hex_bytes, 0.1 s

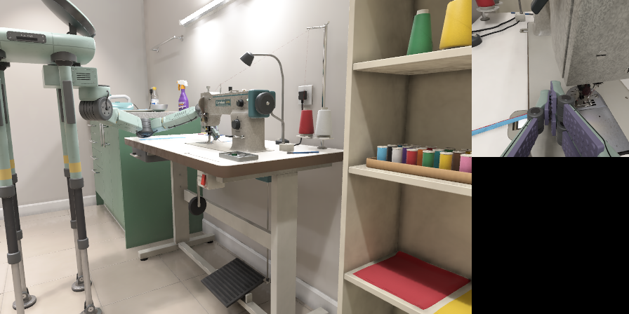R -97 125 1563, 34 50 -79, -92 1 -40, 0. Base. Camera 923, 0 15 99, 100 1 0

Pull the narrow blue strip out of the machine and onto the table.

800800800800800800FFF800800800
